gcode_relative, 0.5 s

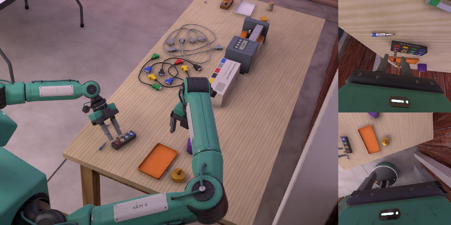R 606 -338 328, 0 0 -100, 0 -100 0, 110. L 673 20 60, -14 -70 -71, 98 -19 0, 36. Camera -363 -778 1396, 65 35 -67, 54 -84 9

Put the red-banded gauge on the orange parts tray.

T2 G91 G1 X-0.5 Y-3.8 Z-6.4
